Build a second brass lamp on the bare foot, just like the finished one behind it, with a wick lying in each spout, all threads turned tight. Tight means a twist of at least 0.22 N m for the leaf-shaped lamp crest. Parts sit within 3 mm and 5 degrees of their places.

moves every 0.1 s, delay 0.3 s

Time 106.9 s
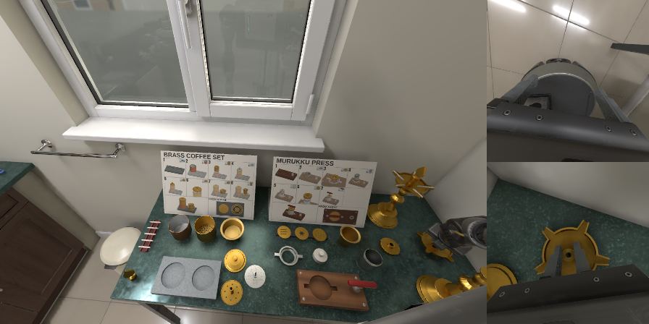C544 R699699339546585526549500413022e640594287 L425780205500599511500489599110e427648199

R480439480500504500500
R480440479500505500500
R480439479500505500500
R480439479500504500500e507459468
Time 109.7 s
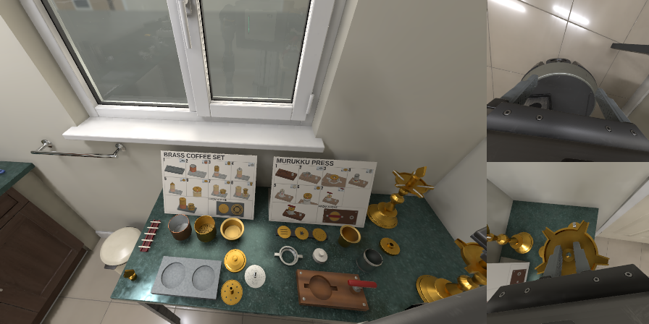C544 R656632296551585514527499404022e654534254 L425780205500599511500489599110e427648199

R532498497
R527500498
R521501499
R512503500
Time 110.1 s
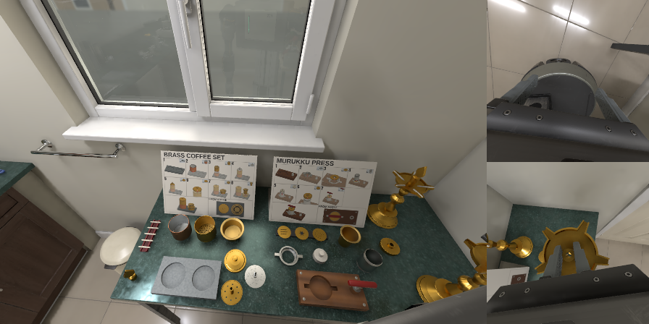C544 R664632296551585514527500404022e654531248 L425780205500599511500489599110e427648199

R506505499
R501509499
R500513499
R499519500
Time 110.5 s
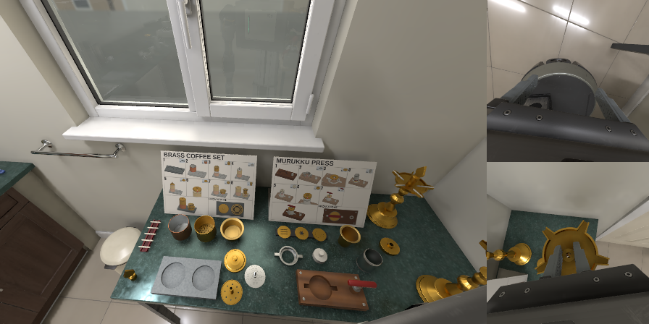C544 R673634296551585515527500404022e653530243 L425780205500599511500489599110e427648199

R499523500
R499521500
R499515499
R499508499
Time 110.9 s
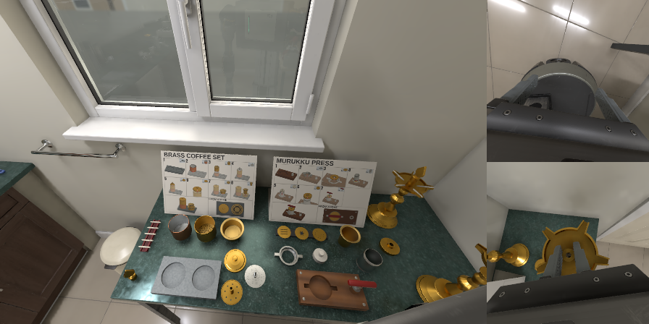C544 R674640296551585515527500404022e654533246 L425780205500599511500489599110e427648199

R499503499
hold
R499500500
hold
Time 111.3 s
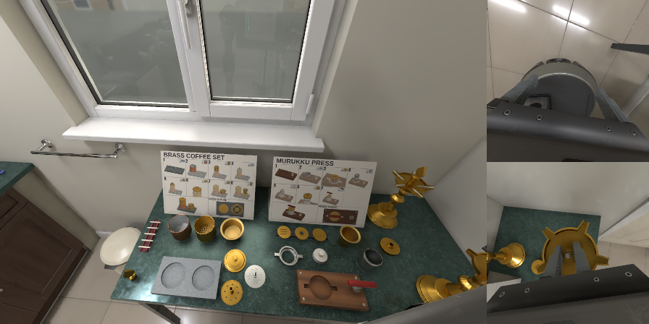C544 R674647295551585515527500404022e655537249 L425780205500599511500489599110e427648199

hold
R499501500500500500514
hold
hold
hold
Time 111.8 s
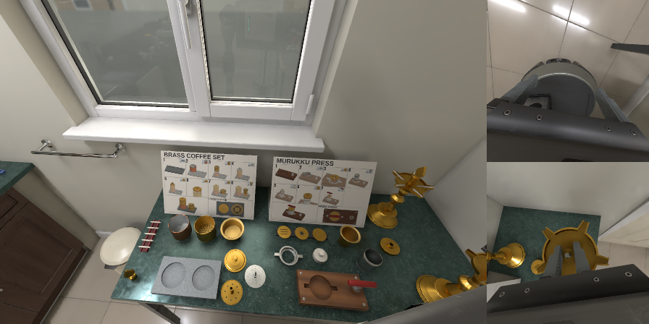C544 R674647296551585515527500404022e655537250 L425780205500599511500489599110e427648199

R498493499
R494480498
R487470498500499501500
R479466500500496501500e496485485
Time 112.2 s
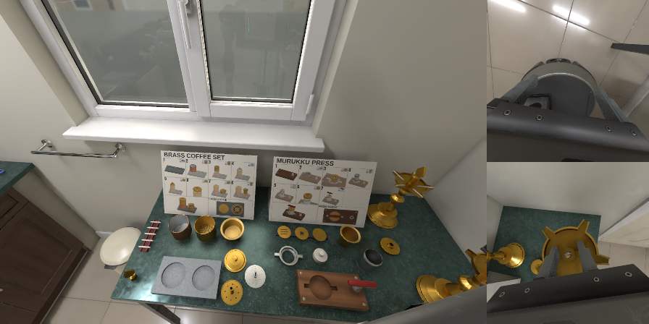C544 R674647296551585515527500404036e655538250 L425780205500599511500489599110e427648199

R469475507499490501500e498492492
R458493517498482502500e501504505
R451510524497477503500
R448518528497474503500
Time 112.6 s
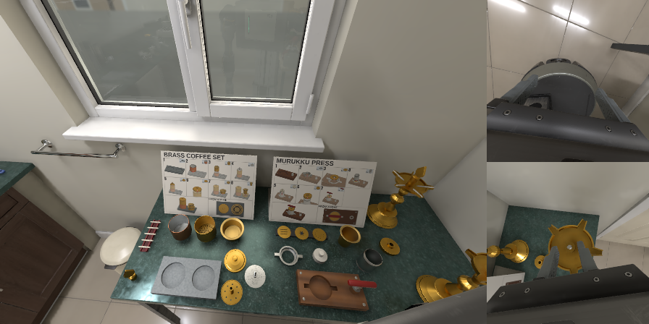C544 R669637295550585516529501404036e654532245 L425780205500599511500489599110e427648199

R448519527497474503500
R447518526497474504500
R447516524497474504500
R447516524496475503500
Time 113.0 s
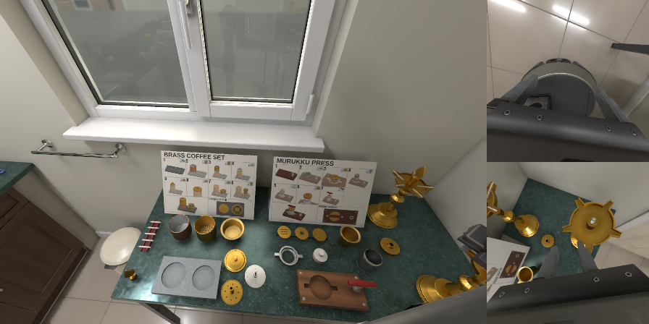C544 R650638303541587527556499417036e655536250 L425780205500599511500489599110e427648199

R448517524494475503500
R449518524492475503500
R451517522491476503500
R451516520489476502500
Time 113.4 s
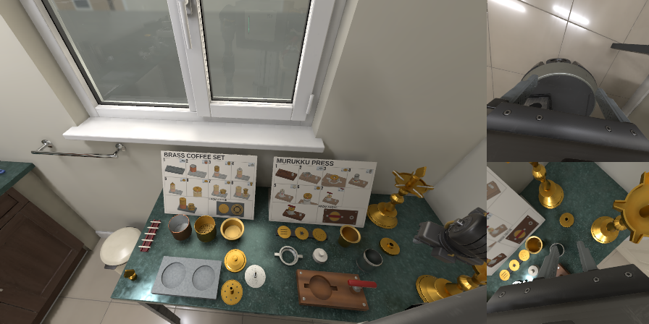C544 R629645314526590534582499443036e656547262 L425780205500599511500489599110e427648200

R453516519488477501500
R454516518487478501500
R454516518487478501500e471527550
R454515518487477500500e467518553
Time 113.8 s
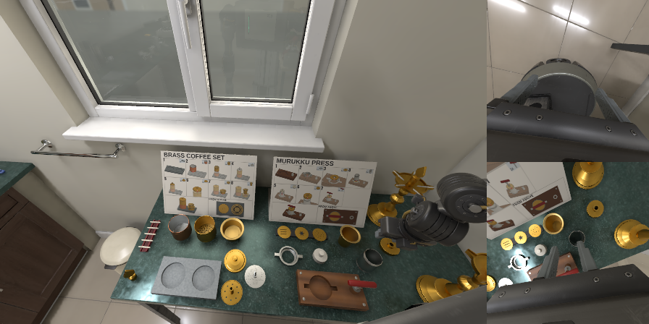C544 R609652323511595529597497475036e652562278 L425780205500599511500489599110e427648199

R457514517488478500500e465508551
R461513515489480500500e465504545
R468510513491484500500e468501537
R475508510492488500500e473497530
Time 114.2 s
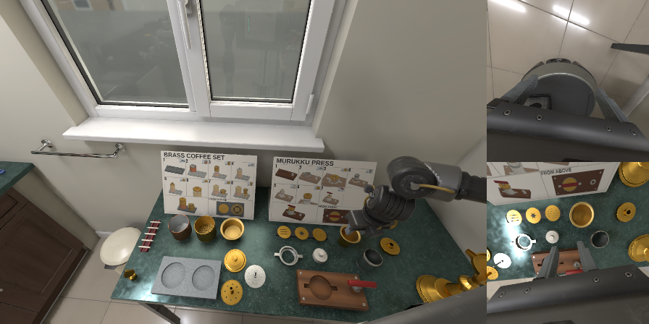C544 R590659330503599513600496508036e641573299 L425780205500599511500489599110e427648199

R483506507494491500500e479496522
R490503504497494501500e488496512
R495502501e495497505
Re498498502
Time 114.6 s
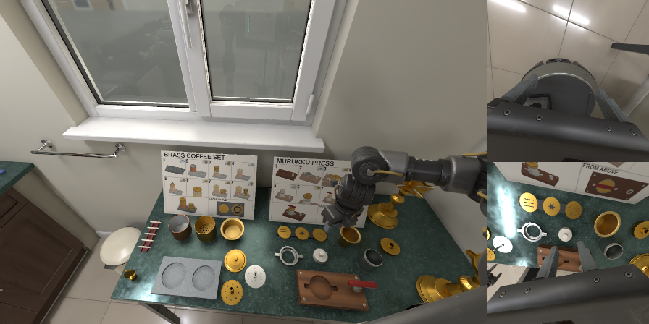C544 R577664336501600499595499531036e628574315 L425780205500599511500489599110e427648199

R499500500500500500500
R500500500
hold
hold
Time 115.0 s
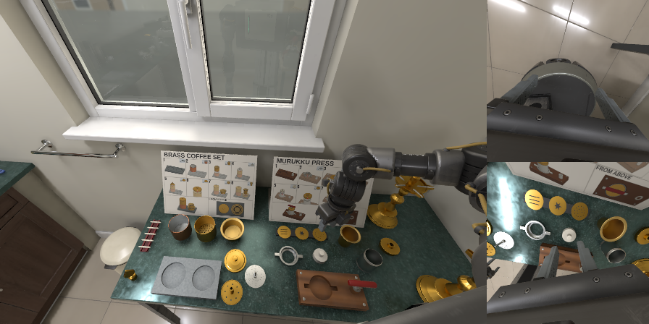C544 R574665337501600497593500537036e624573318 L425780205500599511500489599110e427648199

B500500505
B501500513
B501500523
B502500532
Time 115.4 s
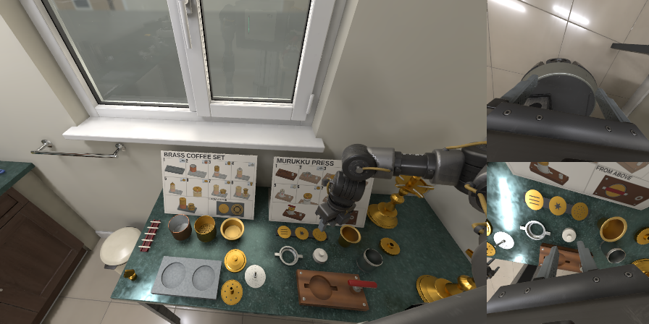C544 R574664337501600497593500537036e624573318 L425780205500599511500489599110e427648199

R498499501 B502500541
L500500499 B503500550
B503500558
R499500500 B504500564
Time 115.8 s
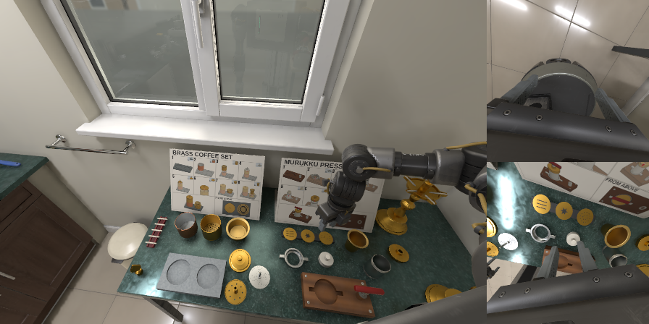C544 R574664337501600497593501537036e622573321 L425780205500599511500489599110e427648198

B504500570
B504500576
B505500581
B505500583
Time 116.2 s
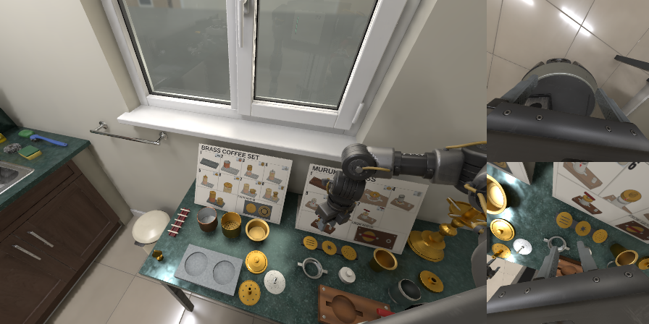C544 R573664337501600497593501537036e624573319 L425780205500599511500489599110e427648199

B505500586
R499500500 B505500586
B505500586
B505500586
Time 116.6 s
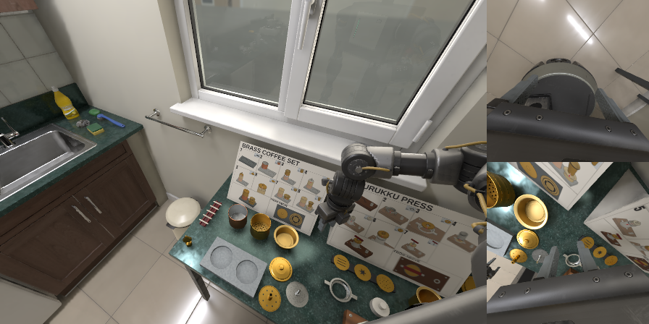C544 R573664337501600497593501537036e624573319 L425780205500599511500489599110e427648199

B505500582
B505500580
B505500575
B504500570
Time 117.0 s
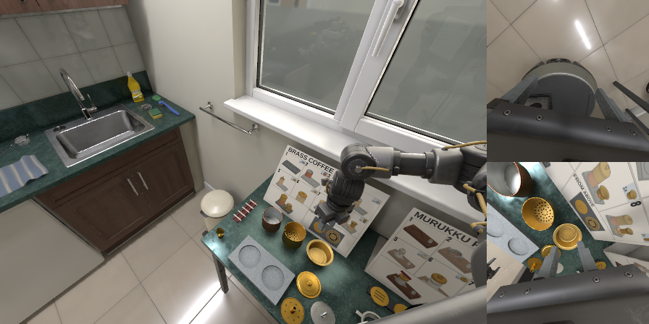C544 R573664337501600496593501537036e624573319 L425780204500599511500489599110e427648198

B504500563
B504500555
R501500499 B503500547
R502500500 B502500538
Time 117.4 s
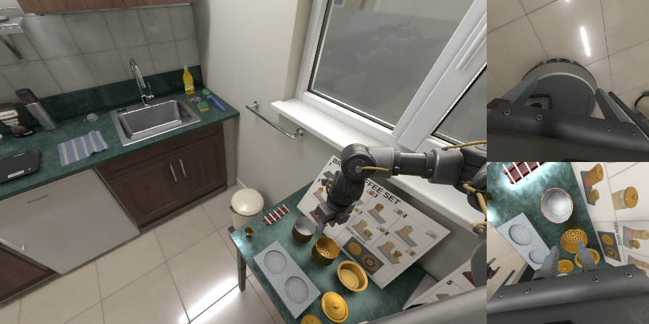C544 R573664337501600496593500537036e624573319 L425780204500599511500489599110e427648198

B502500530
L500500500 B502500520
B501500510
R501500499 L500500501
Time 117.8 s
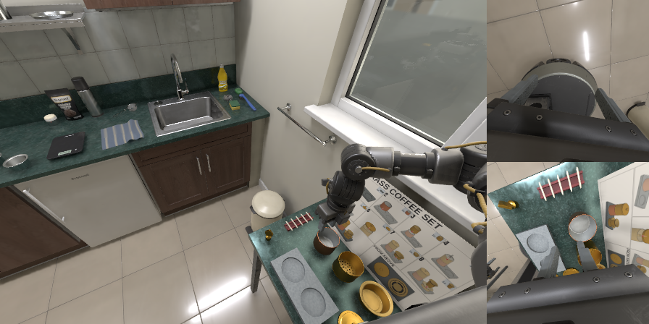C544 R573664337501600496593500537036e624573318 L426780204500599511500489599110e427648198

hold
hold
hold
hold
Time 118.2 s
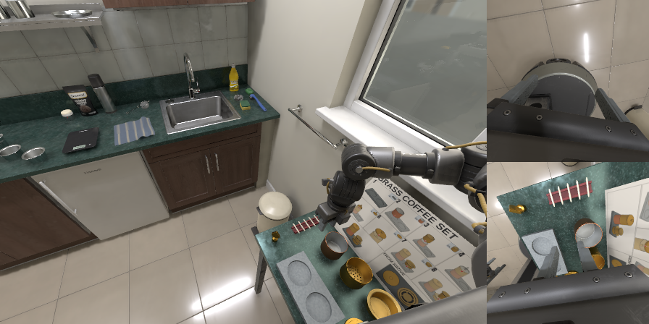C544 R574664337501600496593500537036e624573318 L425780205500599511500489599110e427648198

R500502502501500500480
R500510508504500501500
R500521516507500503500
R500534525508500503500
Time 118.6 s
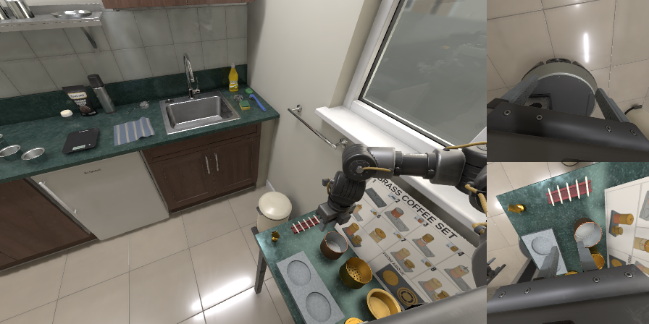C544 R574664337501600497593500537036e624573318 L425780205500599511500489599110e427648199

R501541530507500502500
R501542530503500501500
R501538526498500499500
R501532521495500498500
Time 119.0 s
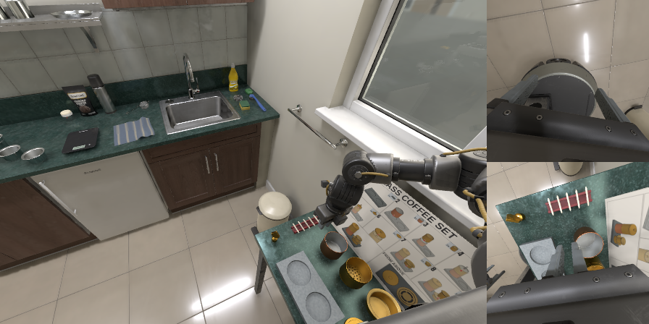C544 R574672343498600504593500537016e624577317 L425780205500599511500489599110e427648199

R501525515494500498500
R501516511495500498500
R500510507497500498500
R500504503498500499500
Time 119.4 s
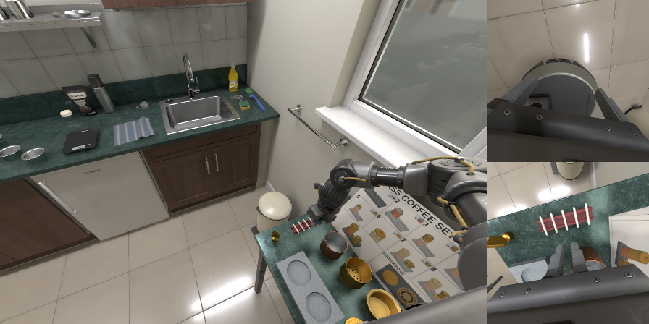C544 R574688353499600502593500537016e616585321 L425780205500599511500489599110e427648199

hold
hold
R500500500
hold
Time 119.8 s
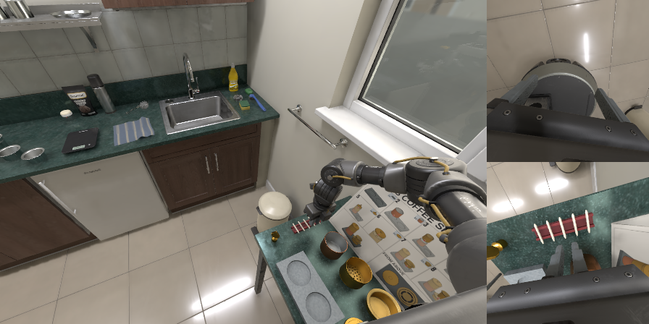C544 R574693357501600497593500537016e609588324 L425780205500599511500489599110e427648199

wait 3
R497510503500499499500
R494520505500498499500
R493524505500498500500
R496521504
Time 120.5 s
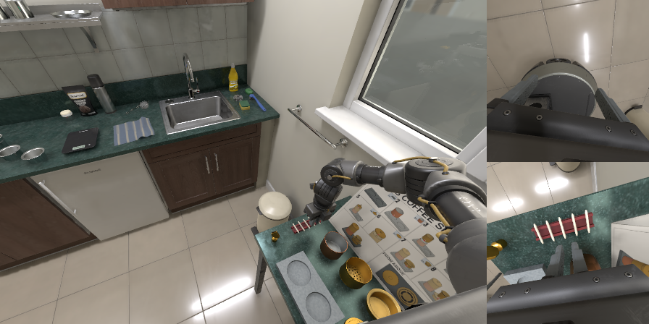C544 R574694357501600497593500537016e608589325 L425780205500599511500489599110e427648199

R499515502501499500500
R499511500
R500506499
R500504500
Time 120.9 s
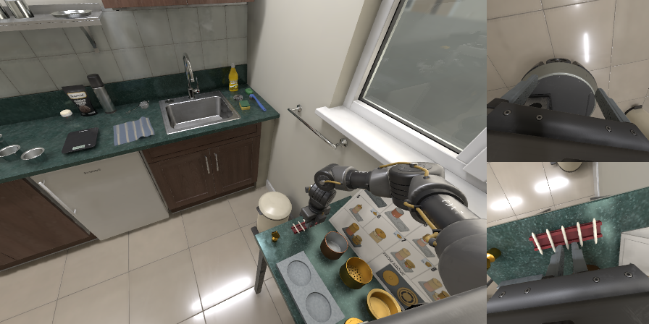C544 R573702359501600496592500539016e603593325 L425780205500599511500489599110e427648198

hold
hold
hold
hold
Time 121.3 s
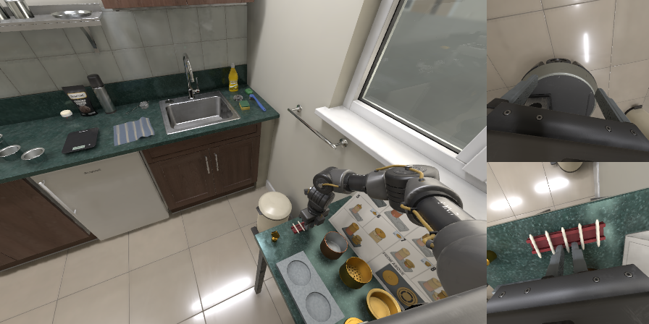C544 R572705359502600497592500539016e602596325 L425780205500599511500489599110e427648199

hold
R500502500500500500484
hold
hold
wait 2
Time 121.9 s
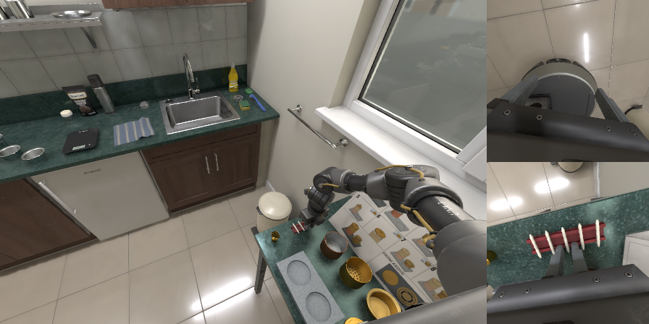C544 R572705359501600497592500539009e602596326 L425780205500599511500489599110e427648199

hold
R501494499
R502480497
R498466495504502501500
R490459492510505503500e533476491
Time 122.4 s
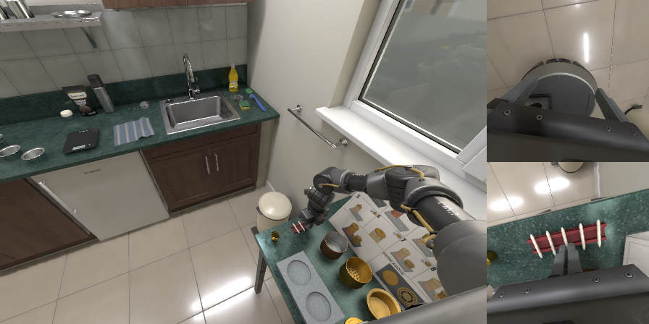C544 R572705359501600497592500539004e602596325 L425780205500599511500489599110e427648199

R480458490516507505500
R471459491520509507500
R467462491520511507500
R466464491516511506500
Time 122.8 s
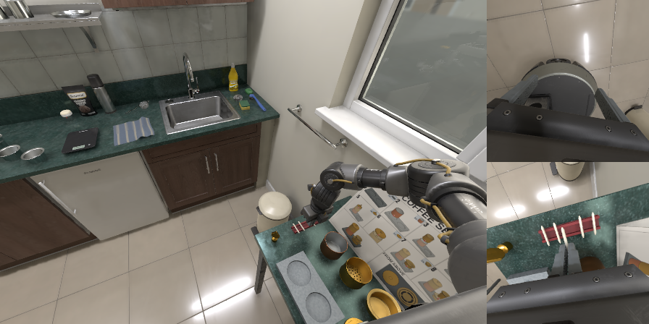C544 R568689356498599510594498534004e614587322 L425780205500599511500489599110e427648199

R469468491511510504500
R474473492507509502500
R481480494504506500500
R488487497502504500500
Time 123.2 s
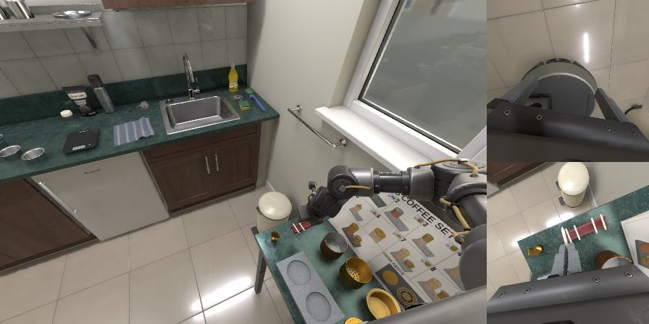C544 R557676353494595532598499521004e618585319 L425780205500599511500489599110e427648199

R494494499
R498498500
hold
hold
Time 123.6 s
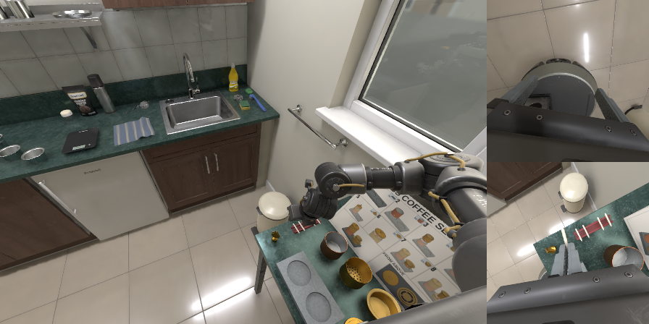C544 R551668350495593537599500513004e613584324 L426780205500599511500489599110e427648199

hold
hold
R499500499
hold
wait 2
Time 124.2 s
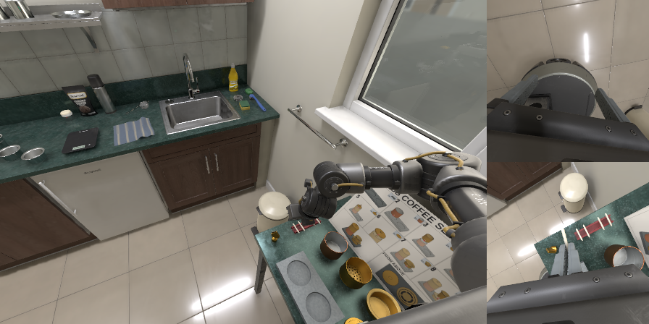C544 R550668350496593537599500513004e612584324 L425780205500599511500489599110e427648199

B500500496
B500500482
R501500500 B500500463
L500500501 B500500447
R503500499 B500500440
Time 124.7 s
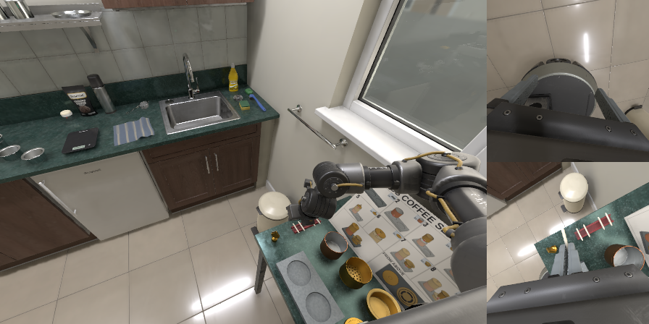C544 R550668350496593537599500513004e612584325 L425780205500599511500489599110e427648199

B500500441
B500500450
L500500500 B500500465
R498500500 B500500483
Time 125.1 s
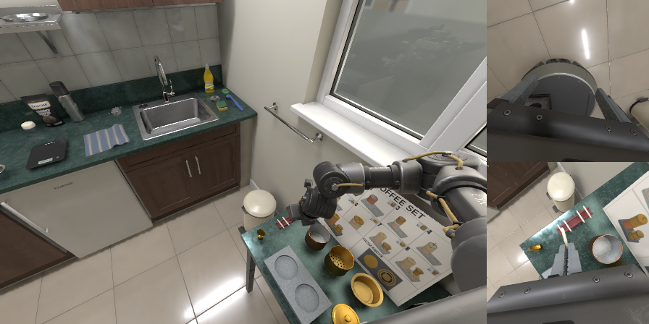C544 R550668350496593537599500513004e612584324 L425780205500599511500489599110e427648199

B498500492
R498500501 L500500499 B495500489
L500500499 B492500480
B488500469
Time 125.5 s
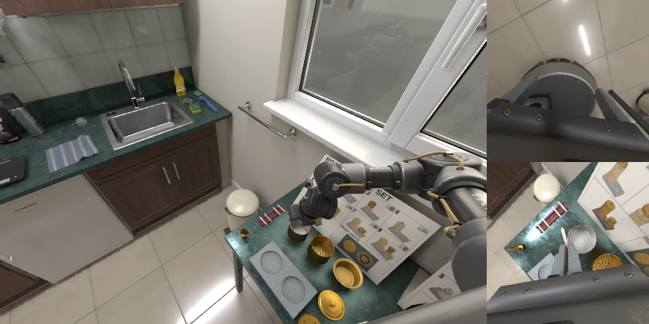C544 R550668350495593537599500513004e612584324 L425780205500599511500489599110e427648199

R502499498 B485500461
L500500501 B481501451
B479501444
R501500499 B476501438
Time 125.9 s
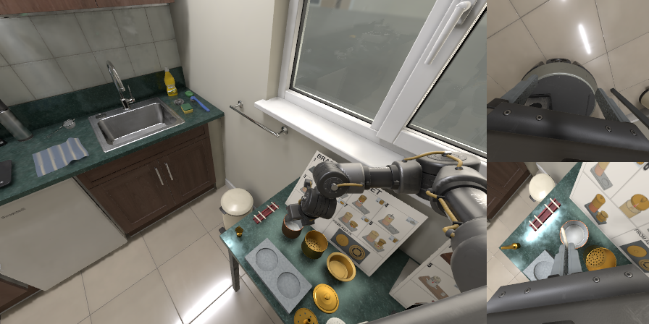C544 R550668350496593537599500513004e614584321 L426780204500599511500489599110e427648199

B474502433
R501500499500501500500 B471502426
B470502422
B468502418
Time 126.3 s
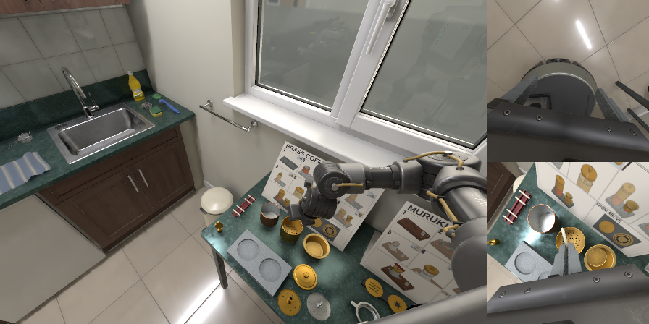C544 R550668350496593537599500513004e612584324 L425780205500599511500489599110e427648199

B467503415
B467503413
R500499499 B467503413
L500500500 B467503415
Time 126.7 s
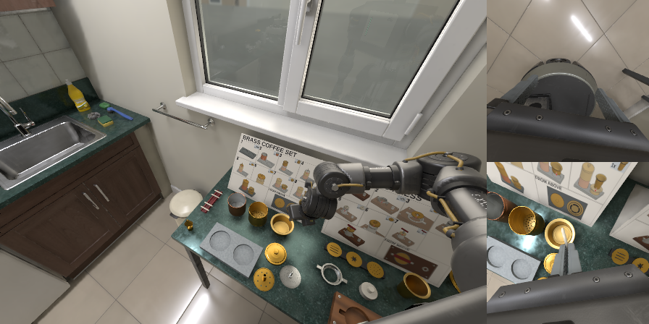C544 R550668350496593537599500512004e616584319 L425780205500599511500489599110e427648200

B467503417
B468503419
B469503423
R499500500 B471502427
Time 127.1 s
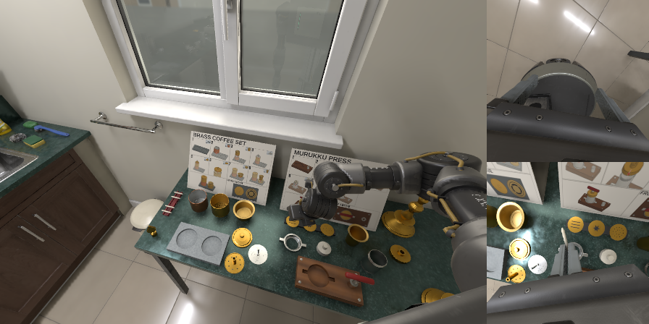C544 R550668350496593537599500512004e612584324 L425780205500599511500489599110e427648199

B473502433
B475502437
B478502444
R499500500 B482501453
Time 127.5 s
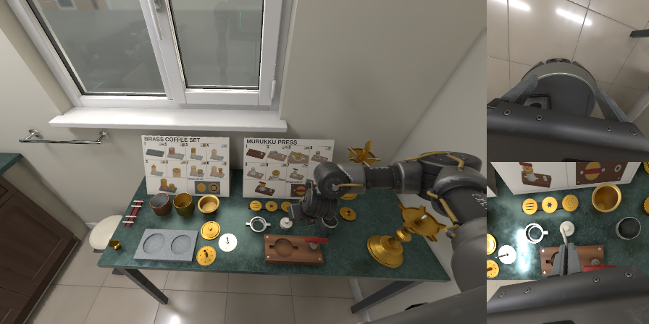C544 R550668350496593537599500512004e615584320 L425780205500599511500489599110e427648200

B485501461
B488501468
L500500500 B491501476
R499500501 L500500499 B494501485
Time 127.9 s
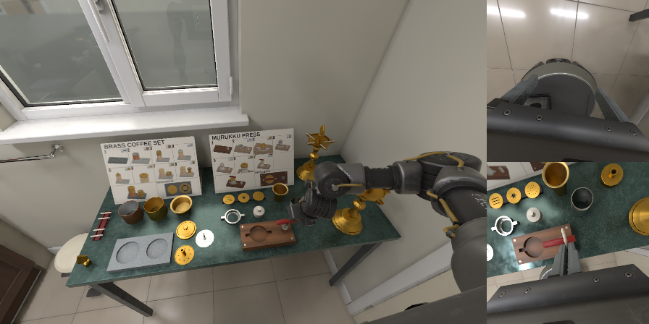C544 R550668350496593537599500512004e612584325 L425780206500599511500489599110e427648200

R498500501
hold
hold
hold
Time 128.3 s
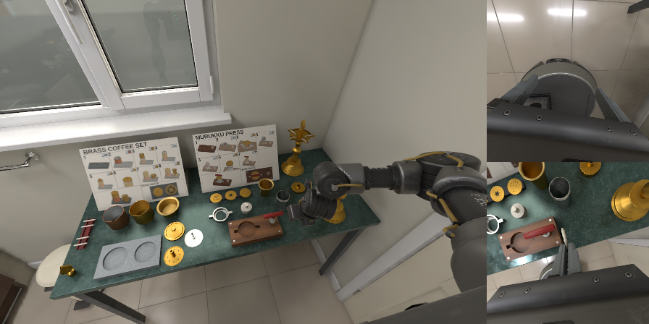C544 R550668350496593537599500512004e612584325 L425780205500599511500489599110e427648199

R501500500500499500500
hold
hold
hold
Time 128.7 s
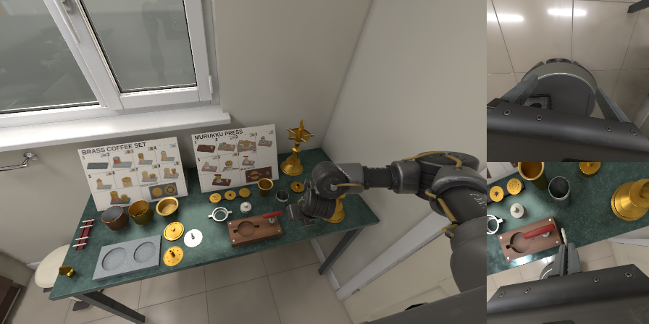C544 R550668350496593537599500512004e612584324 L426780205500599511500489599110e427648199

R500499502 B500500500
R504492511501502500500
R509483522502505500500
R514474535503508500500
